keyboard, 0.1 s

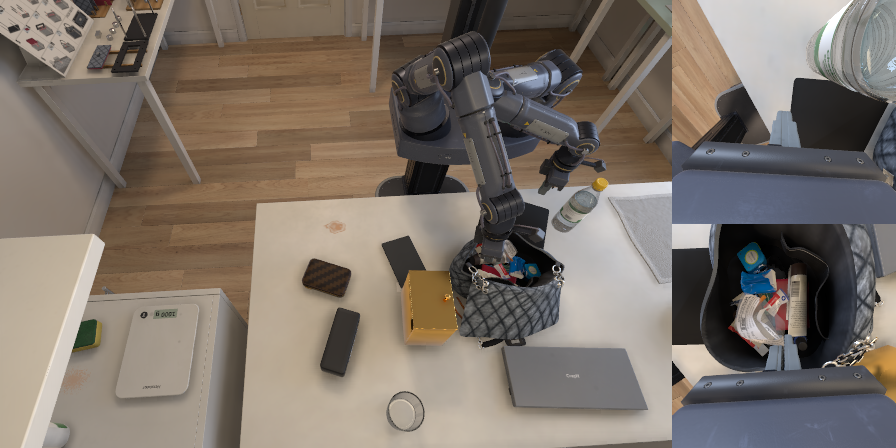R 398 886 440, 20 98 -7, -34 0 -94, 2. L 636 932 692, 1 100 0, -40 0 -92, 0. Base. Camera 1746, -1 85 52, 100 1 0

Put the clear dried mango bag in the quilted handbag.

R> d1 f9 L> z2
